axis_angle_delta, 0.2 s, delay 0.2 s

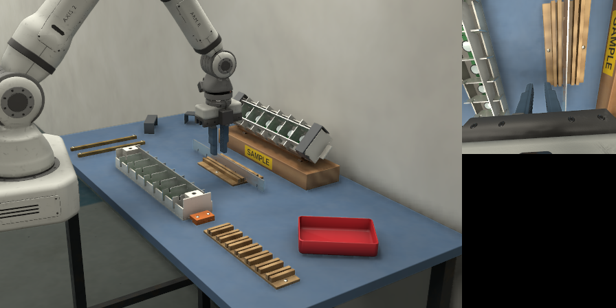R 542 72 97, 0 1 -100, 98 21 0, 18. Base. Camera 35 -1371 670, 33 87 -36, 94 -35 0

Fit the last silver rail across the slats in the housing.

position: 6.5 -2.8 -0.9; rotation: -0.30 -0.88 -0.37 0.1
base: 0.0 0.0 0.0
